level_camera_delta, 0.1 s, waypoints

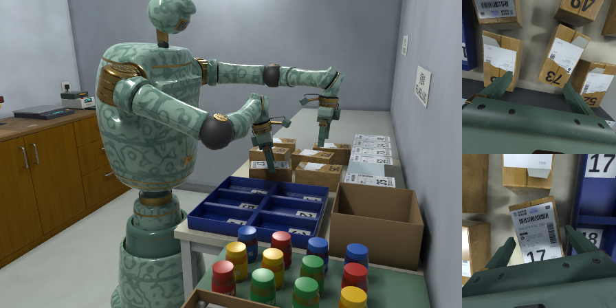R 131 403 1173, 24 97 -2, -9 1 -100, 100. L 323 336 1234, -6 100 3, 38 -1 93, 102. Base. Camera 475, -1 30 95, 100 2 0

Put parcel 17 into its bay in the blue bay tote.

R500516500500500500500 L500500500 B500500500
